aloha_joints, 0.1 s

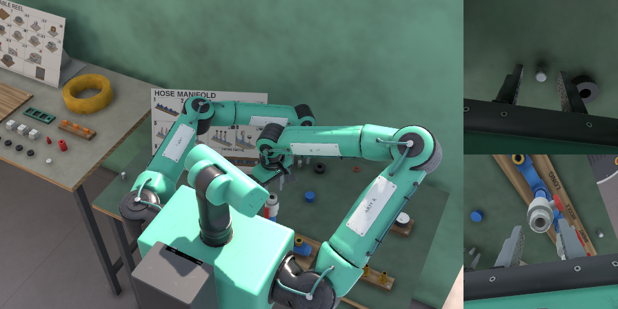R joints 131 17 -103 122 -57 71 27, 361 5 257, 1 0 -100, -93 37 0, 46. L joints 93 13 -110 65 -78 74 -100, 711 62 34, 0 0 -100, 49 -87 -1, 46. Torso joints 547. Base. Camera -550 -434 1443, 59 37 -71, 49 -87 -5
[1.632, 0.226, -1.924, 1.137, -1.369, 1.293, -1.752, 0.42, 2.278, 0.300, -1.801, 2.137, -0.986, 1.242, 0.467, 0.42, 0.547, 0.000, 0.000, 0.000]

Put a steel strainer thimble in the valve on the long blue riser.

[1.631, 0.224, -1.924, 1.136, -1.369, 1.293, -1.752, 0.42, 2.286, 0.306, -1.788, 2.128, -0.969, 1.260, 0.458, 0.42, 0.547, 0.000, 0.000, 0.000]
